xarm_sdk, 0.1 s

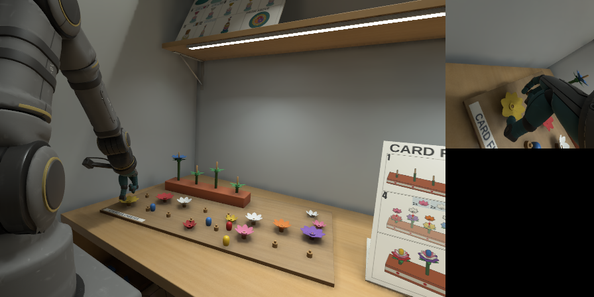R 404 269 37, 0 -1 -100, 85 52 -1, 35, tips 13 7 93, 13 72 94, 5 36 62. Base. Camera -11 -340 314, 83 54 -16, 55 -83 5
arm.set_servo_cartesian([403.6, 268.9, 37.1, -179.7, 0.2, 121.4])
arm.set_gripper_position(367)
arm.move_thumb(12.5, 6.8, 93.1)
arm.move_index(13.1, 71.9, 93.6)
arm.move_middle(5.3, 36.5, 62.2)
base.move(0.0, 0.0, 0.0)

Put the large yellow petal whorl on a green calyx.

arm.set_servo_cartesian([403.5, 268.3, 23.6, -179.8, 0.2, 121.4])
arm.set_gripper_position(368)
arm.move_thumb(12.4, 6.7, 93.1)
arm.move_index(12.6, 72.5, 93.7)
arm.move_middle(5.3, 36.6, 62.0)
base.move(0.1, 0.0, 0.0)
